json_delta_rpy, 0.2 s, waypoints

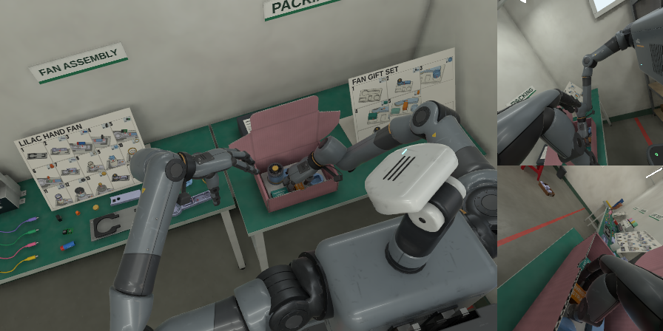R 567 8 798, 21 -2 -98, -1 100 -2, 35, tips 17 20 124, 26 72 125, 6 71 124, -14 43 56. L 362 245 1230, -9 -28 -96, -38 90 -23, 96, tips 17 13 122, 29 -106 123, 6 -107 125, -18 -107 121. Base. Camera -144 267 2004, 58 -7 -81, -26 -96 -10

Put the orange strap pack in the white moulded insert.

{"right": {"position": {"x": 0.1, "y": 0.1, "z": 1.7}, "rotation": {"roll": -0.1, "pitch": 0.8, "yaw": -0.2}, "grip": 0.38, "thumb": {"thumb_x": 0.1, "thumb_y": 0.4, "thumb_z": 0.0}, "index": {"index_x": -0.2, "index_y": 2.9, "index_z": 0.5}, "middle": {"middle_x": 0.0, "middle_y": -0.3, "middle_z": 0.0}, "ring": {"ring_x": 0.2, "ring_y": -0.4, "ring_z": 0.4}}, "left": {"position": {"x": 0.4, "y": 0.1, "z": -0.1}, "rotation": {"roll": -0.1, "pitch": -0.5, "yaw": 0.2}, "thumb": {"thumb_x": -0.1, "thumb_y": 0.0, "thumb_z": 0.0}}}
